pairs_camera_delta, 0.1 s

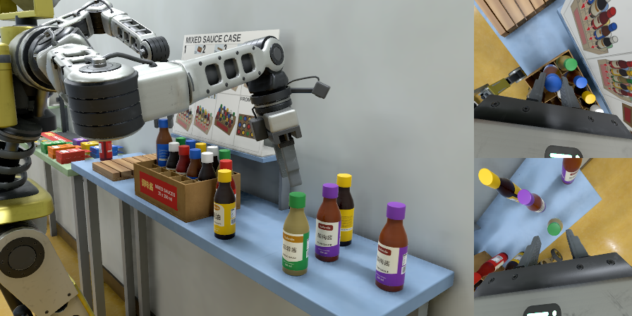R 94 29 773, 26 93 26, 14 23 -96, 50. L -207 -99 1237, 3 88 47, 99 3 -12, 29. Base. Camera 390, 0 -97 -23

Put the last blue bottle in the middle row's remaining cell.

R: position x=+4 y=+12 z=+2 | L: position x=-1 y=+25 z=+5 rotation rx=-0.1 ry=+0.0 rz=+0.0 grip=-27 | base forward=+0 left=+0 turn_left=+0.0
